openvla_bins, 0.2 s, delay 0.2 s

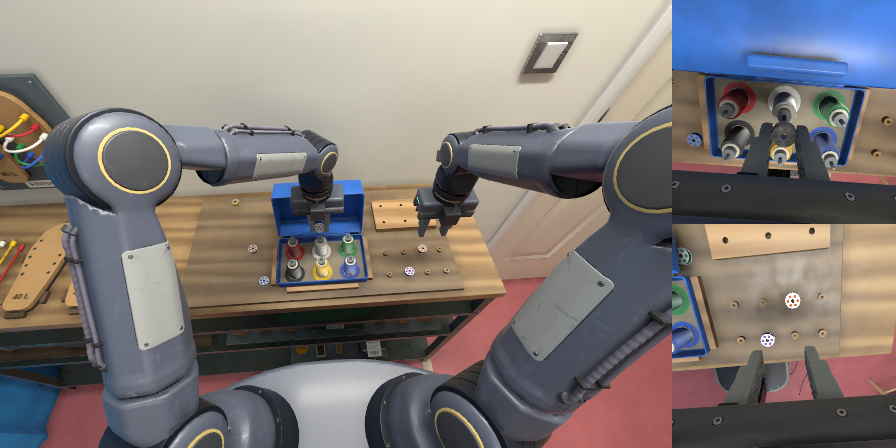R 219 14 675, 0 60 80, 100 -6 4, 40. L -40 5 722, 0 60 80, 100 -5 4, 22. Base. Head -4 53. Camera 716, 0 -59 -80

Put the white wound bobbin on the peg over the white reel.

128 128 128 128 128 128 93 128 135 137 128 128 128 1 128 128 128 128 128
